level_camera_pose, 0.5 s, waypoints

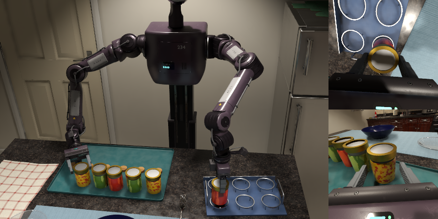R -429 1039 1306, 35 20 -91, -93 0 -36, 75. L 182 972 1098, 1 100 0, 5 0 -100, 69. Base. Camera 1101, -2 49 87, 100 4 0
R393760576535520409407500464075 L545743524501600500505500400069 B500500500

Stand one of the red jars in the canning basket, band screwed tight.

R396762569535521409407500464075 L545751525500600500505500400056
